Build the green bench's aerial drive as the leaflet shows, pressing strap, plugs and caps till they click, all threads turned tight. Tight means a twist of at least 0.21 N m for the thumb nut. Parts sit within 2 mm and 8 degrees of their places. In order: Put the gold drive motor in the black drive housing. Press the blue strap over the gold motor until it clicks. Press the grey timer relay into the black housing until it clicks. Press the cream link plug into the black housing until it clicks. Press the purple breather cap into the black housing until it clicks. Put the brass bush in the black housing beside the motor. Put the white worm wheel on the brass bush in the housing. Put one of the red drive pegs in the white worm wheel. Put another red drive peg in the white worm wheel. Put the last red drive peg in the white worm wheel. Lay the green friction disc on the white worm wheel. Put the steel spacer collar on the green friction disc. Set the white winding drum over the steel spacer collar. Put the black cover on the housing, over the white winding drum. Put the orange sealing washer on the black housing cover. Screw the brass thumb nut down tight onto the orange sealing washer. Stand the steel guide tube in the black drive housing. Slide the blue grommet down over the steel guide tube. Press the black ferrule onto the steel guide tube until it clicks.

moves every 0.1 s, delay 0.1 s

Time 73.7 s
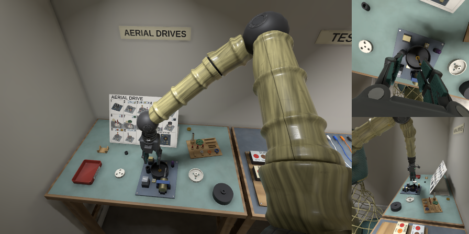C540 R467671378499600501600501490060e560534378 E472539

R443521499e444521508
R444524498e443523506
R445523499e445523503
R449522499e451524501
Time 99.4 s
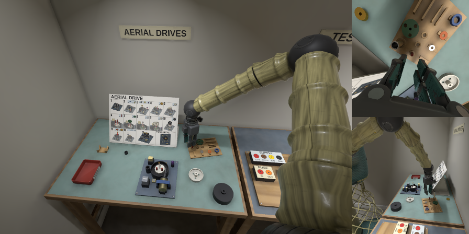C540 R518684418499600500540500408029e596547372 E472539

R500499500e501502500
Re501501500
hold
R499502500500503499493
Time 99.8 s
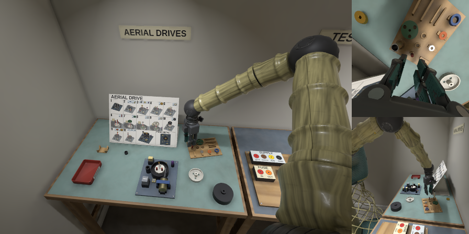C540 R518684418500600500538500408029e596548372 E472539

R499507501500509499500
R499514501500510500500
R499520500500507500500e492510506
R499519500e494510505
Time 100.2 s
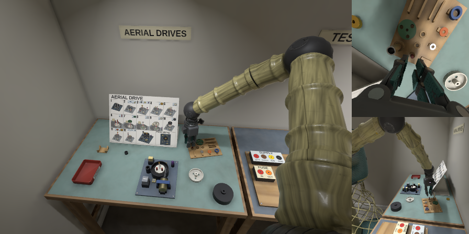C540 R518689419500600500528500404022e594548373 E473539

R499514500e495508504
R500507499
R500502499
hold
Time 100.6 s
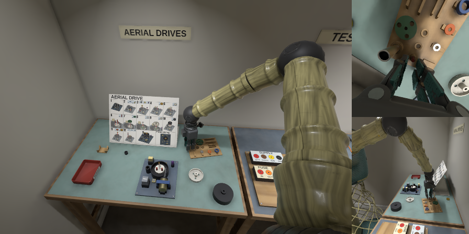C540 R518694419500600500527500404022e591552375 E472539

R500500500501500500478
hold
hold
R499499499
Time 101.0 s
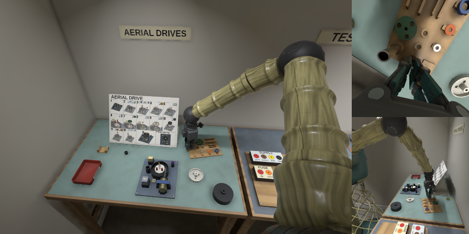C540 R518694419500600501527501404007e591552375 E472539

hold
hold
hold
R500492499
R499484499
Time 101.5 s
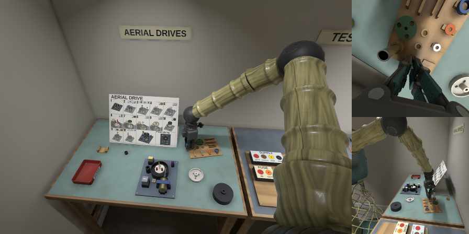C540 R518694419500600501527500404007e591552375 E472539

R493475498
R485471496499501500500e501487496
R472478490499506500500e488488501
R463489484500512500500e473490507
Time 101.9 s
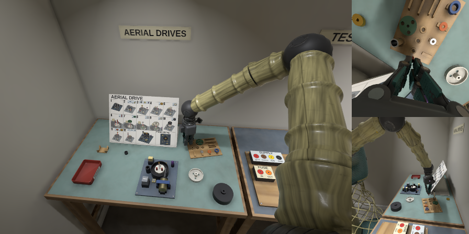C540 R514684418500600500525500403007e592547373 E473539

R464495481500521499500e470487507
R471495479500529500500e473487505
R476496478500532500500e476487503
R477496478500533500500e475486502
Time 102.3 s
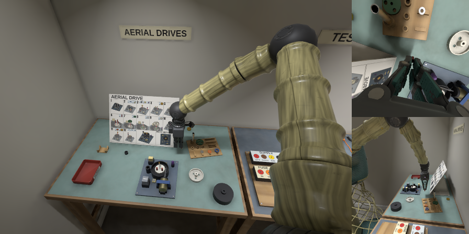C540 R500681409500600500491500400007e581541375 E473539

R477497478500533500500e474487502
R476496479500532500500e474486501
R476496478500533500500e472487501
R477496478500533500500
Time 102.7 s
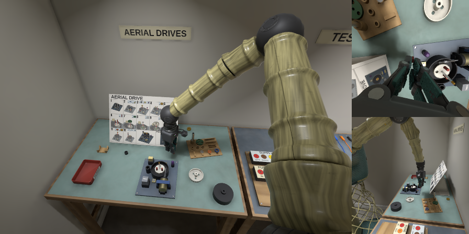C540 R490680400500600501446501416007e570535376 E473539

R477496478500533500500
R477496479500532500500e469486498
R479499480500530500500e471490498
R482502482500527500500
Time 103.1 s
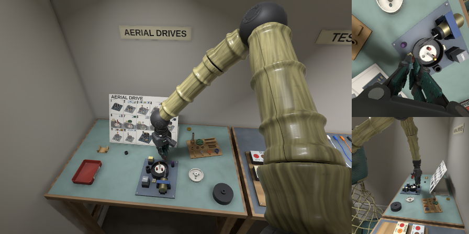C540 R480679391500600501413501451007e556529376 E473539

R488506489500517500500
R494507495500507500500
R499506499
R501502500
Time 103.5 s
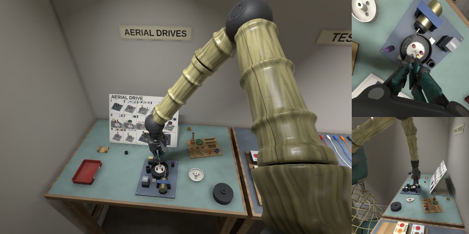C540 R476681387501600501404501470007e546527376 E473539

hold
hold
R500504499
R500508499
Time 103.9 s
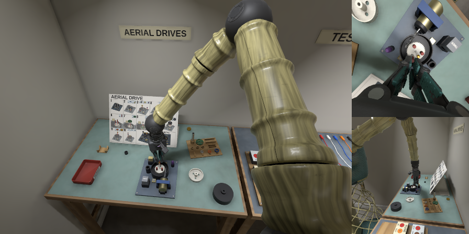C540 R476681387500600501404500470007e546527376 E472539

R500510500
R499509500
R499508500
R500506500e501507503
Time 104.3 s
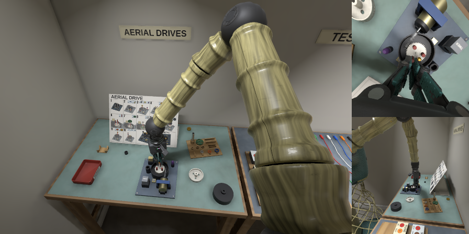C540 R476686387500600500404501470007e544529377 E472539

R500503500e504505502
Re502502501
hold
R499500499500501500500
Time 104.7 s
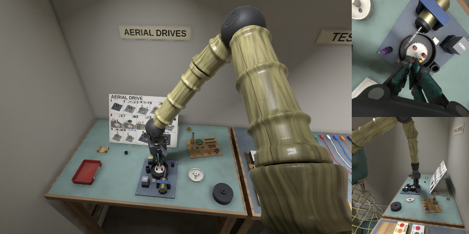C540 R476687387500600500405500470007e544531377 E472539

hold
hold
hold
hold
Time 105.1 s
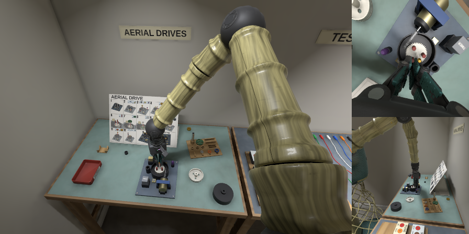C540 R476687387500600500404500471007e544531377 E472539

hold
R500499500500500500510
R500499500500500500508
hold
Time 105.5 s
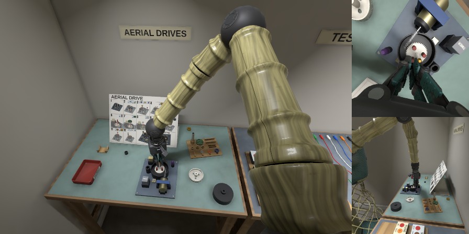C540 R476687387500600500404500471014e544531377 E473539

hold
R500497500
R500490500
R502481502500497500500
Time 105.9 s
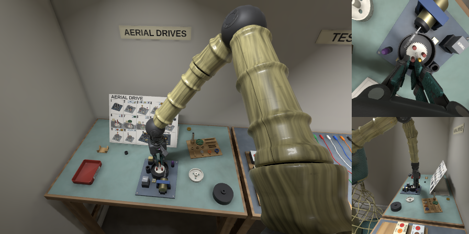C540 R476686387500600500404500471015e544531377 E472539

R507474505500493500500
R516475514500487500511
R526485524499478500500e546504498
R534494531499472500500e552515500
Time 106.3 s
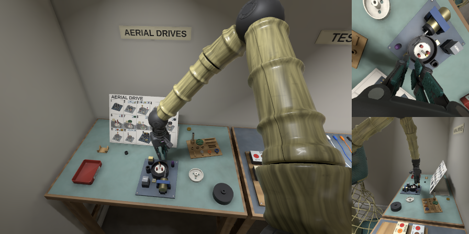C540 R481676391500600501410500457021e553526375 E472539

R537498533500469500500e550517499
R536498532500468500500e547515497
R536497532500468500500e543516496
R536497532500469500500e539516495
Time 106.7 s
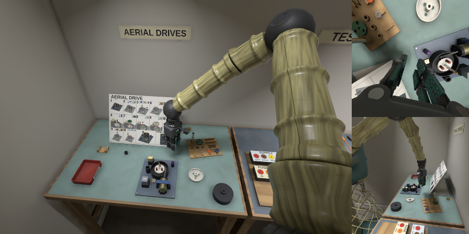C540 R496675405500600500438500421026e574532374 E472539

R536498533501469500500e536515494
R537498533501468500500e534516493
R536497533500468500500e532516493
R537496531500471500500e530515492
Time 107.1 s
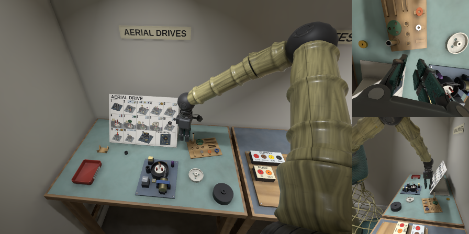C540 R513674419500600500480500402026e591539371 E472539

R539497529501474500500e528513491
R538500522501481500500e525512491
R536504515500491500500e522511492
R526514508500497499500e512511497
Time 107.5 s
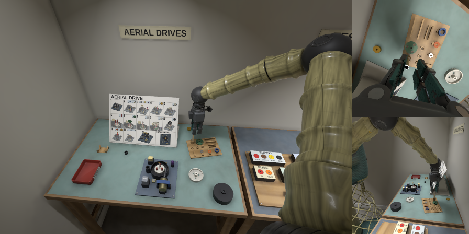C540 R529673431499600500513500401026e603545368 E473539

R513528503
R503535500
R500532500
R500523499
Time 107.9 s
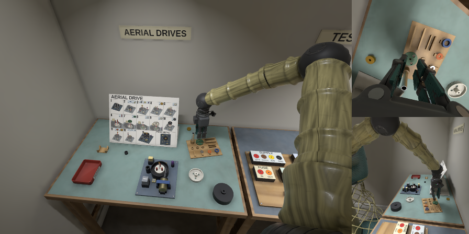C540 R535685432500600500514499401026e604551369 E473539

R500514499
R499507499
Re502504500
hold
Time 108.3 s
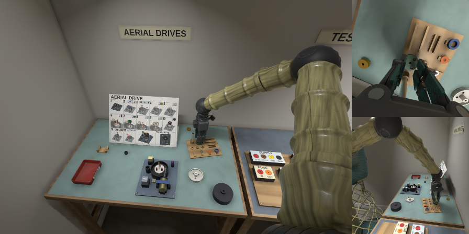C540 R535691432500600500514500401026e601554371 E472539

hold
hold
R500503500
R500508500
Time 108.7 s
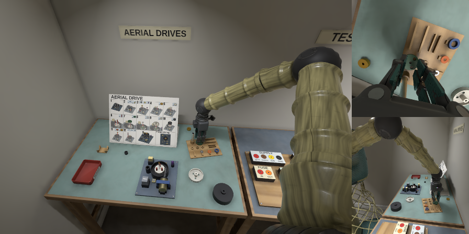C540 R535691432500600500514500401026e602555371 E472539

R500511499
R499512499
R499509500
R499506500
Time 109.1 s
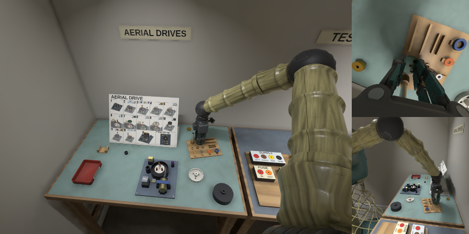C540 R535696432500600500514500401026e600557372 E472539

R499502501
R500502503
R499502505
R499502506
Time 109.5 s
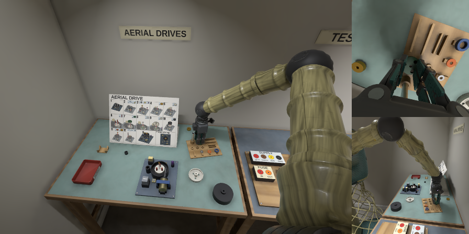C540 R535697434500600500514500401026e599558373 E472539

R499502506
R499502506
R500502506
R500501505
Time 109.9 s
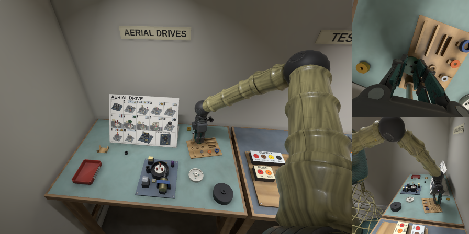C540 R534697436500600500514500401026e598558374 E472539

R500498502
R500494500500500500528
R500489499
R499486499e507496496
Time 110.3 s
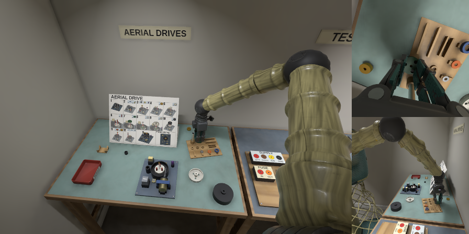C540 R534695437500600500514500401032e598558373 E472539

R499489500
R500494500
R500497500
hold
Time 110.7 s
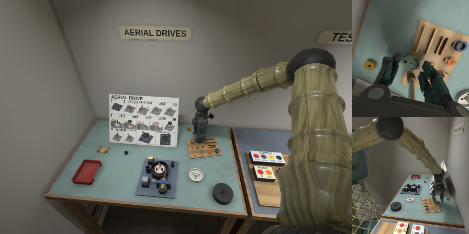C540 R534692437500600500514500401054e600556372 E472539

hold
R499503499500500500508
R499508499
R500512499
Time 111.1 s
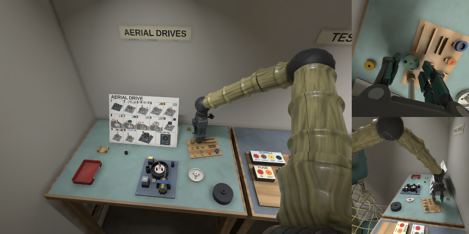C540 R534692437500600500514500401059e599557372 E472539

R500514498
R500511498
R499506499
R499502499
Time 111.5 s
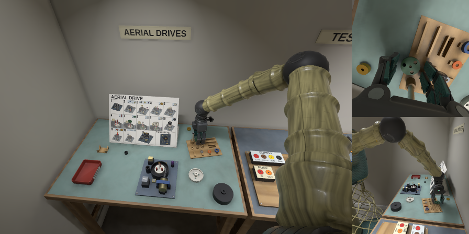C540 R534698436500600500514500401062e597559374 E472539

hold
R500500499500500500473
hold
hold
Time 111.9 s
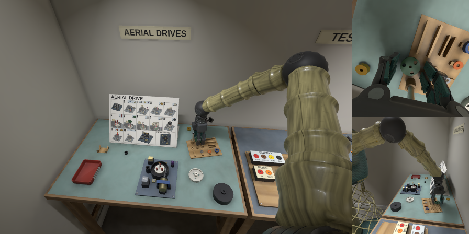C540 R534698436500600500514500401059e597559374 E472539

hold
hold
hold
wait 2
R500492500
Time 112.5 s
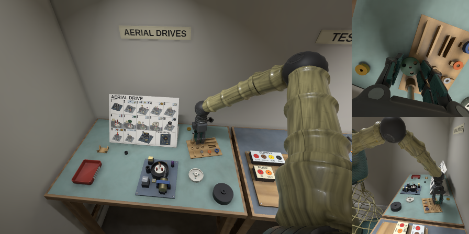C540 R534698436500600500514500401045e597559374 E472539

R499484500
R499470499e511486492
R499458498e516481488
R497451495500501500500e517477486
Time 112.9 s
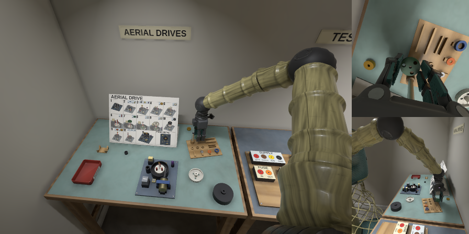C540 R534689436500600500514500401045e600556372 E473539

R493454488e514477487
R485467474500502499500e509481490
R477482461500504499500
R470493454499505500500
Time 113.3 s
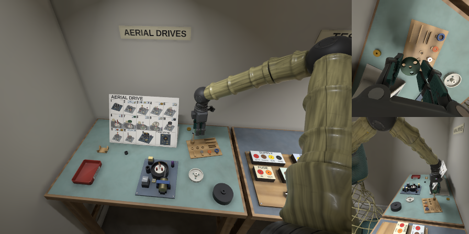C540 R530673428500600501511501401045e606547366 E472539

R464497453499505500500e486486503
R459500456499505500500e478487507
R456501459499505500500e470488510
R453500460499505500500e466487511
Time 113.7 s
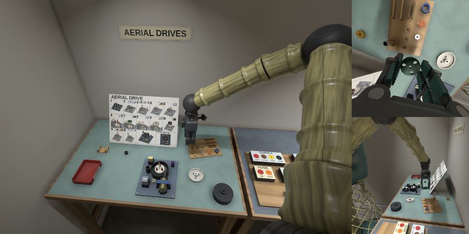C540 R514672410500600501504501400045e600540367 E472539

R453499460500505500500e461490512
R453499461500505500500e460489511
R455500463499505501500e459491510
R459500467499504501500e461492508
